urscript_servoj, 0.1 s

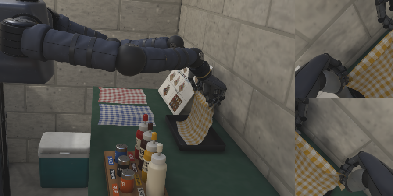R joints 85 17 -90 58 64 -52 37, 747 -76 184, 6 1 -100, 97 22 6, 0, tips 16 44 122, 23 56 125, 6 56 124, -10 43 56, -22 42 51. L joints 66 19 -52 63 41 -66 22, 741 126 183, 5 -2 -100, -98 21 -6, 0, tips 17 -45 122, 21 -59 125, 4 -57 125, -13 -54 121, -28 -56 109. Torso joints 784. Base. Camera 300 -1231 605, 15 93 -33, 99 -13 9
servoj([1.4790, 0.2974, -1.5665, 1.0081, 1.1097, -0.9028, 0.6453]) # right
rq_move(255) # right
set_thumb([0.016, 0.044, 0.122]) # right
set_index([0.023, 0.056, 0.125]) # right
set_middle([0.006, 0.056, 0.124]) # right
set_ring([-0.010, 0.043, 0.056]) # right
set_little([-0.022, 0.042, 0.051]) # right
servoj([1.1568, 0.3235, -0.9041, 1.1002, 0.7241, -1.1552, 0.3809]) # left
rq_move(255) # left
set_thumb([0.017, -0.045, 0.122]) # left
set_index([0.021, -0.059, 0.125]) # left
set_middle([0.004, -0.057, 0.125]) # left
set_ring([-0.013, -0.054, 0.121]) # left
set_little([-0.028, -0.056, 0.109]) # left
set_torso([0.784])
set_base([0.000, 0.000, 0.0000])

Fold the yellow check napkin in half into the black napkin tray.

servoj([1.4720, 0.2717, -1.5596, 0.9477, 1.1228, -0.8897, 0.6065]) # right
set_thumb([0.017, 0.056, 0.117]) # right
set_index([0.022, 0.049, 0.122]) # right
set_middle([0.006, 0.050, 0.121]) # right
servoj([1.1682, 0.3050, -0.9041, 1.0508, 0.7245, -1.1353, 0.3593]) # left
set_thumb([0.017, -0.059, 0.115]) # left
set_index([0.020, -0.049, 0.121]) # left
set_middle([0.004, -0.053, 0.123]) # left
set_base([0.000, 0.000, -0.0003])
